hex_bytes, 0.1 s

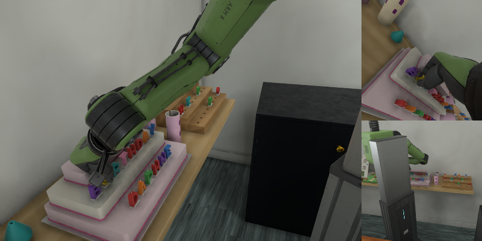R -181 370 437, 14 93 34, -92 -1 38, 0, tips 15 37 124, 16 58 125, 7 45 65, -10 42 57. Base. Camera 478, -2 48 88, 100 4 0

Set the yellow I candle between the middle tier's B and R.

7FF7FC806800800800FFF800800800800800800800800800800800800800800800
